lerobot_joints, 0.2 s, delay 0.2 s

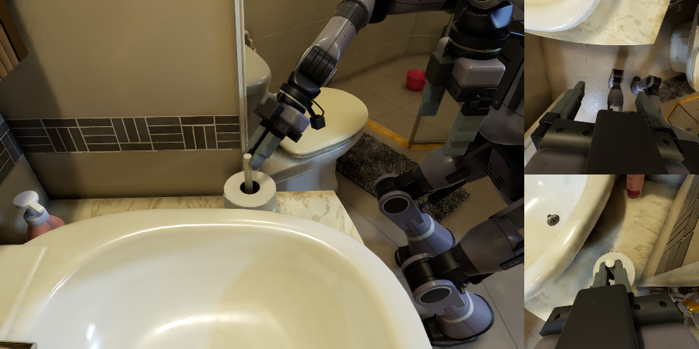R joints 92 -11 -104 51 -107 41 -139, 617 151 170, 59 42 -69, 57 -82 -1, 14. L joints -28 129 52 123 127 -85 57, 325 240 300, 0 0 -100, 0 -100 0, 94. Torso joints 215. Camera 616 700 630, -2 -74 -68, -100 3 0
{"right_j1.pos": 92.4, "right_j2.pos": -11.3, "right_j3.pos": -104.3, "right_j4.pos": 50.6, "right_j5.pos": -106.7, "right_j6.pos": 40.5, "right_j7.pos": -139.3, "right_grip.pos": 15, "left_j1.pos": -28.5, "left_j2.pos": 128.5, "left_j3.pos": 52.3, "left_j4.pos": 122.8, "left_j5.pos": 126.7, "left_j6.pos": -85.0, "left_j7.pos": 57.4, "left_grip.pos": 100, "t1.pos": 214.9}

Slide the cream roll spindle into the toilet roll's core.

{"right_j1.pos": 89.0, "right_j2.pos": -12.0, "right_j3.pos": -106.6, "right_j4.pos": 49.2, "right_j5.pos": -109.6, "right_j6.pos": 37.6, "right_j7.pos": -137.4, "right_grip.pos": 49, "left_j1.pos": -28.5, "left_j2.pos": 128.5, "left_j3.pos": 52.3, "left_j4.pos": 122.8, "left_j5.pos": 126.7, "left_j6.pos": -85.0, "left_j7.pos": 57.4, "left_grip.pos": 100, "t1.pos": 214.9}
